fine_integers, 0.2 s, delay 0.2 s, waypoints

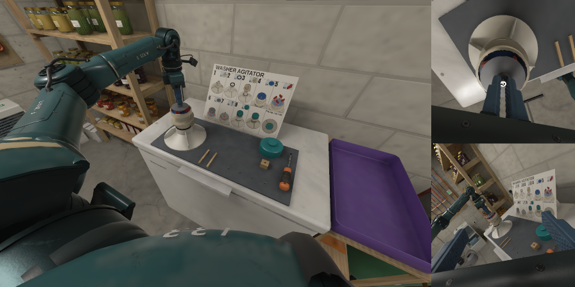R 402 -224 1223, 50 86 -7, 79 -49 -36, 110. L 528 439 1057, 0 0 -100, -62 -78 0, 9. Camera 102 39 1355, 63 34 -70, 47 -88 0
40165,-22407,122280,-17087,-6023,-12933,11000,52762,43905,105700,-29666,10303,-28,889

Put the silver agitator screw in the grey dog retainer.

40153,-22389,122293,-17115,-6090,-12944,11000,52672,43981,105748,-26397,16912,68,0
